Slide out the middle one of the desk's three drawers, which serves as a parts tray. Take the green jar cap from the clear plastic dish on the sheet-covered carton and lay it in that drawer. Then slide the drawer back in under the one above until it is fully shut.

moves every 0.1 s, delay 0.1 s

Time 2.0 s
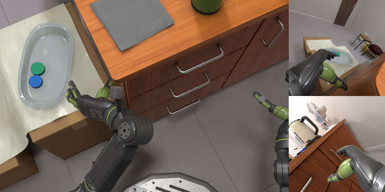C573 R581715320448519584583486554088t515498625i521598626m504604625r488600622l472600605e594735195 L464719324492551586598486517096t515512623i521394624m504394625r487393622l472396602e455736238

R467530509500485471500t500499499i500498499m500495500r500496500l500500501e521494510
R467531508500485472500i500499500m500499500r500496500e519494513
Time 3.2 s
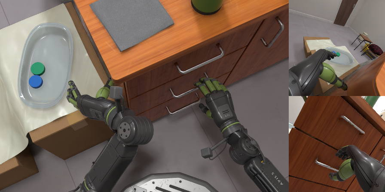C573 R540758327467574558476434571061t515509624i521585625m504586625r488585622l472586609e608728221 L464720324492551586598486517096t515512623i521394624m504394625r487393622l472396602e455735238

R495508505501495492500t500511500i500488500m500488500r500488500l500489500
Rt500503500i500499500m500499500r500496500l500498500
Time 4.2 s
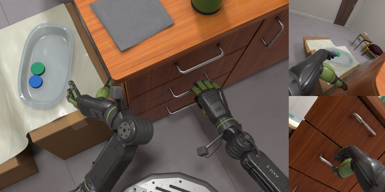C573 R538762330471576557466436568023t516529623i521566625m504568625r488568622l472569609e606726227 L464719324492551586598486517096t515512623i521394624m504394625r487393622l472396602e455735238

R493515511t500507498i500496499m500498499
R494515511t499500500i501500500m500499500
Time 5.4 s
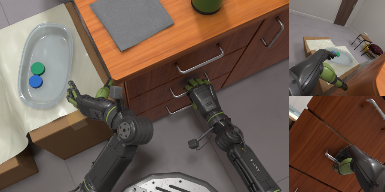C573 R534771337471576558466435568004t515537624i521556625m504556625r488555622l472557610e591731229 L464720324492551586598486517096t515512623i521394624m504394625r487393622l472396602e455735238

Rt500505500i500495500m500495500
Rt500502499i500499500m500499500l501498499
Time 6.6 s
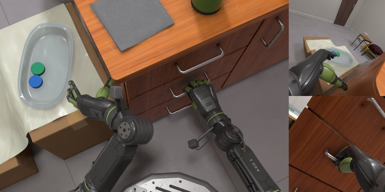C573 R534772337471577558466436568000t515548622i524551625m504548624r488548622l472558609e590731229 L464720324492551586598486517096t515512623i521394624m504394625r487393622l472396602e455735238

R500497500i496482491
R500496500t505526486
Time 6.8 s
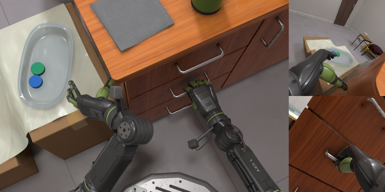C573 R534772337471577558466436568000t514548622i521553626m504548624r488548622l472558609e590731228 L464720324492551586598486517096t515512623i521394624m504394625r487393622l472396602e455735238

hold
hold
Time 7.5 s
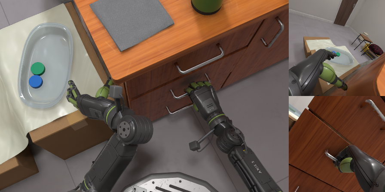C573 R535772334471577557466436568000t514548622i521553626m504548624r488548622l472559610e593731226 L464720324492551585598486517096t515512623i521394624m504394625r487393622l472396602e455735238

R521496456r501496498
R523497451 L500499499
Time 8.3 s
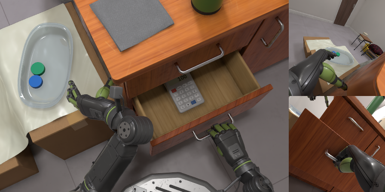C573 R553772298471577557466436568000t514548622i521553626m504548624r487548621l472559610e608730190 L464720324492551586598486517096t515512623i521394624m504394625r487393622l472396602e455735237

R523497451
R522497453
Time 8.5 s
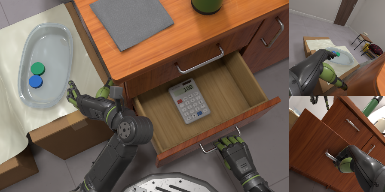C573 R558772288471577557466436569000t514547622i521553626m504548624r487548621l472559610e609727179 L464720324492551586598486517096t515512623i521394624m504394625r487393622l472396602e455735237

R520497457
R517497465r501497499
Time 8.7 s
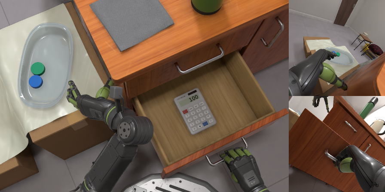C573 R562772279471576557466436568000t514548622i521553626m504548624r487548621l472559610e608724170 L464720324492551586598486517096t515512623i521394624m504394625r487393622l472396602e455735237

R512497474501501500500
R508497483
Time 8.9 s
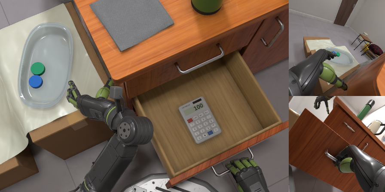C573 R566772272471576557466436568000t514548622i521553626m504548624r487548621l472559610e607721163 L464720324492551586598486517096t515512623i521394624m504394625r487393622l472396602e455735237

R505497491
hold
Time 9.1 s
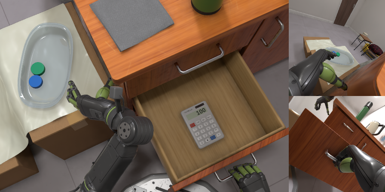C573 R567772269471576558466435568000t514548622i521553626m504548624r488548621l472559610e606719160 L464720324492551586598486517096t515512623i521394624m504394625r487393622l472396602e455735237

hold
L496502500502504504500t500497501i500501500m500501500r500503500l500502501e493499486
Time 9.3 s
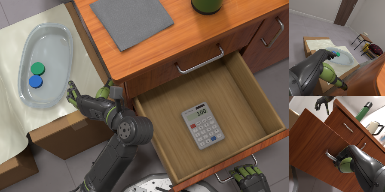C573 R567772269471576558466435568000t514548622i521553626m504548624r488548621l472559610e606719160 L464720324492551586598486517096t515512623i521394624m504394625r487393622l472396602e455735237

L491504500504510508500t500489503i500505502m500503501r500506500l500504502e482495472
L485506501504516512500t500495501i500505501m500505500r500505500l500503502e460486467
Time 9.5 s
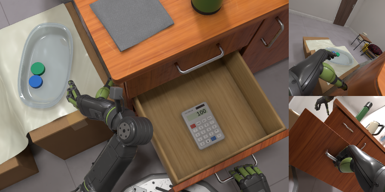C573 R567772269471576558466435568000t514548622i521553626m504548624r488548621l472559610e606719160 L463720324493550586598488515096t515512623i521395624m504394625r487394622l472396602e454735235

L481507503503521516500t500495501i500506501r500505500
L477508508500524519500t500499499i500504500m500504499
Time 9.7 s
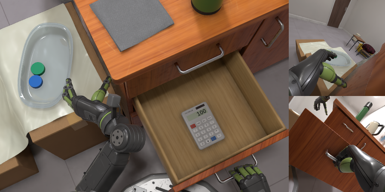C573 R567772269471576558466435568000t514548622i521553626m504548624r488548621l472559610e606719160 L460721324498547588600497504092t515505625i521398625m504396626r487398622l472399604e447733228

L475508513498525520500t500497500i500504500m500505500r500505500l500502501
L475507518498526521500i500503500m500505500r500504500l500503502
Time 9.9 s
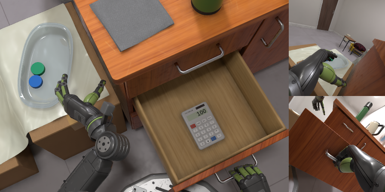C573 R567772269471576558466435568000t514548622i521553626m504548624r488548621l472559610e606719160 L454724326510548587597515481088t515504625i521402626m504400625r488401622l472399604e424720222

L476507521498526522500t500496500m500502500r500506500l500506503
L476509523497525522500t500485501i500507501m500504500
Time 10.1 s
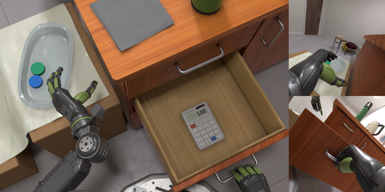C573 R567772269471576558466435568000t514548622i521553626m504548624r488548621l472559610e606719160 L450725328516550585591525467084t515503625i521404626m504402625r488403622l472400605e417714221

L478509524496524522500t500497500i500504500m500505500r500505500l500504502
L479508524497524523500t500498499m500505500l500504501
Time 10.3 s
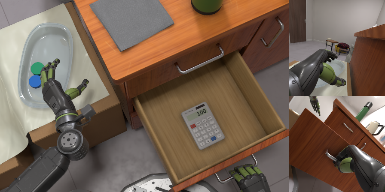C573 R567772269471576558466435568000t514548622i521553626m504548624r488548621l472559610e606719160 L444728334525557578574541447074t515495625i521408626m504404625r488407622l472405607e403696225

L480508524497524524500t500502499i500501499m500505500r500505500l500504502
L480507523496524524500t500499499i500503499m500505500l500503501
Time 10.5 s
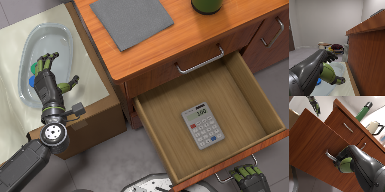C573 R567772269471576558466435568000t514548622i521553626m504548624r488548621l472559610e606719160 L441730338527562573560548437072t515496625i521409626m504407625r488409622l472407608e401692227

L480505521496524523500t500496500i500504500m500505500r500505500l500506501
L480504519495523523500t500496500i500505500m500505500r500505500
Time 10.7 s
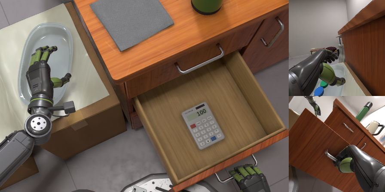C573 R567772269471576558466435568000t514548622i521553626m504548624r488548621l472559610e606719160 L436732342528570566538555426070t515496624i521410625m504410625r488411622l472409608e397684232

L479505517494523523500t500495500i500506500m500505500
L479506514493523524500t500495500i500503500m500501500
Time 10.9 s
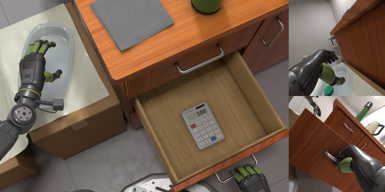C573 R567772269471576558466435568000t514548622i521553626m504548624r488548621l472559610e606719160 L431734346527577559515557419065t515493624i521413625m504413625r488414622l472414609e396680235

L479507510492522524500t501484499i500508500m500504500
L480509508491521525500t500495500i500503500m500502500e500495519
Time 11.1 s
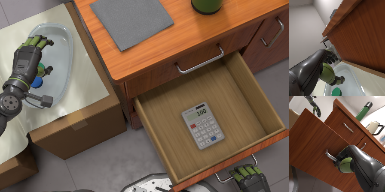C573 R567772269471576558466435568000t514548622i521553626m504548624r488548621l472559610e606719160 L425736349520586548485551415058t515489624i521416625m504415625r488416622l472414609e396680239

L481512506491521524500t500502500i501500500e500491523
L481517504490521524500i500497500e502492526
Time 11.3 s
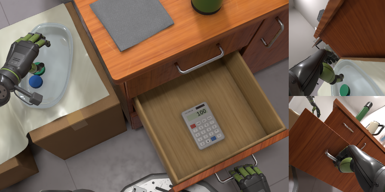C573 R567772269471576558466435568000t514548622i521553626m504548624r488548621l472559610e606719160 L420739350510591539463540416048t516482624i521420625m504417625r488416622l472414609e396678244

L481520502490521524500e503490527
R502497497 L484520500492520522500e503487526
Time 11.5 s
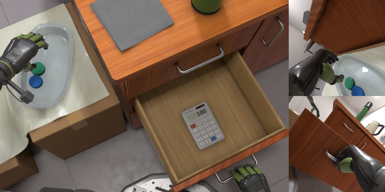C573 R567772269471576558466435568000t514548622i521553626m504548624r488548621l472559610e606719160 L416742351503594533449529419054t515487624i521418625m504417625r488416622l472414609e396677247

L489517499494518520500
L495512499497513515500
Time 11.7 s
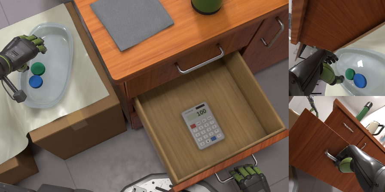C573 R567772269471576558466435568000t514548622i521553626m504548624r488548621l472559610e606719160 L412747350492596527433514427056t515489624i521417625m504417625r488416622l472414609e397675253

L499508499499509511500
L500504499
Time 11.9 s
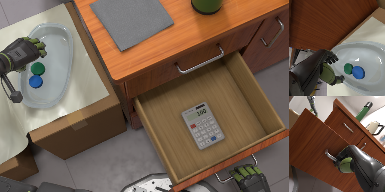C573 R567772269471576558466435568000t514548622i521553626m504548624r488548621l472559610e606719160 L410750350482595526423502436056t515489624i521417625m504417625r488416622l472414609e397672257

L501500499500501502500
hold
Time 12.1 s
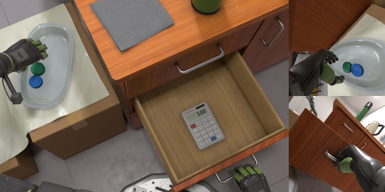C573 R567772269471576558466435568000t514548622i521553626m504548624r488548621l472559610e606719160 L410751350479594526422500438056t515489624i521417625m504417625r488416622l472414609e397671258

hold
hold
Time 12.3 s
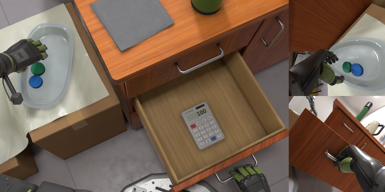C573 R567772269471576558466435568000t514548622i521553626m504548624r488548621l472559610e606719160 L410751350479594526422500438056t515489624i521417625m504417625r488416622l472414609e397671258

hold
hold
L502498500
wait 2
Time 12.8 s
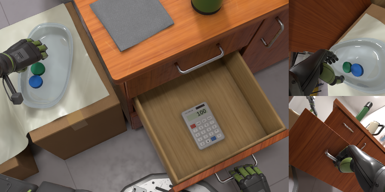C573 R567772269471576558466435568000t514548622i521553626m504548624r488548621l472559610e606719160 L410751350479594526422500437056t515489624i521417625m504417625r488416622l472414609e397671258

hold
L501500500
L502502500
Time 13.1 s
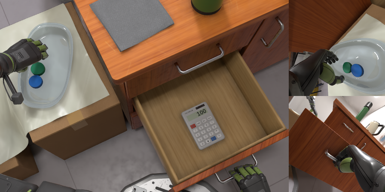C573 R567772269471576558466435568000t514548622i521553626m504548624r488548621l472559610e606719160 L410751350479594526422500437056t515489624i521417625m504417625r488416622l472414609e397671258

L502504500
L502505499
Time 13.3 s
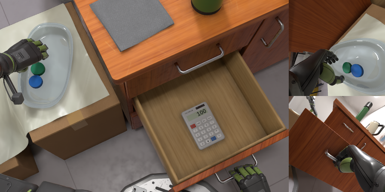C573 R567772269471576558466435568000t514548622i521553626m504548624r488548621l472559610e606719160 L411751350479594526422500437056t515489624i521417625m504417625r488416622l472414609e397671258

L502505499
L502504499
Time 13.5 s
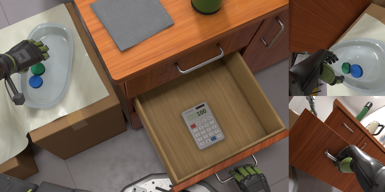C573 R567772269471576558466435568000t514548622i521553626m504548624r488548621l472559610e606719160 L411752350479594526422500437056t515489624i521417625m504417625r488416622l472414609e397672258

L502504499
L502505499
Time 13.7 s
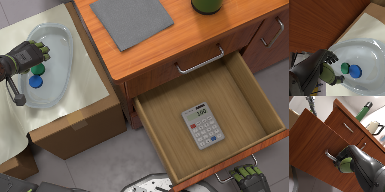C573 R567772269471576558466435568000t514548622i521553626m504548624r488548621l472559610e606719160 L411753350479594526422500438056t515489624i521417625m504417625r488416622l472414609e397673258

L502504499
L502504499
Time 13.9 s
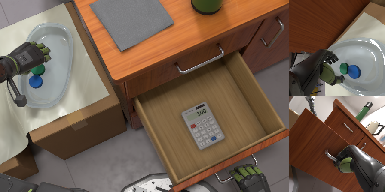C573 R567772269471576558466435568000t514548622i521553626m504548624r488548621l472559610e606719160 L412755349479594526422500438056t515489624i521417625m504417625r488416622l472414609e398674258

L501504499
L501505500
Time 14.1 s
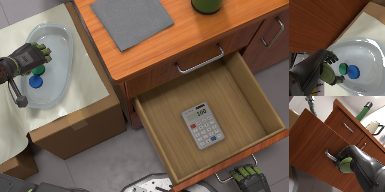C573 R567772269471576558466435568000t514548622i521553626m504548624r488548621l472559610e606719160 L412756349479594526422500438056t515489624i521417625m504417625r488416622l472414609e398675258

L501505500
L501504500
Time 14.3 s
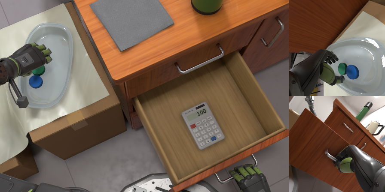C573 R567772269471576558466435568000t514548622i521553626m504548624r488548621l472559610e606719160 L412758349479594526422500438056t515489624i521417625m504417625r488416622l472414609e398677258

L500505500
L500505500
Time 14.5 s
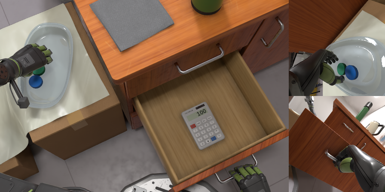C573 R567772269471576558466435568000t514548622i521553626m504548624r488548621l472559610e606719160 L412758349479594526422500438056t515489624i521417625m504417625r488416622l472414609e398677258

L500504500
L501503500
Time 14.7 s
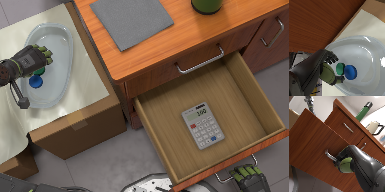C573 R567772269471576558466435568000t514548622i521553626m504548624r488548621l472559610e606719160 L412760349479594526422500438056t515489624i521417625m504417625r488416622l472414609e399679258

L501503500
L500503500
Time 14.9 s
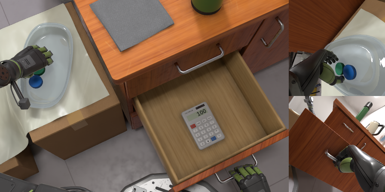C573 R567772269471576558466435568000t514548622i521553626m504548624r488548621l472559610e606719160 L412761349479594526422500438056t515489624i521417625m504417625r488416622l472414609e399680258

L500503500
R500500500500500500500 L501499500
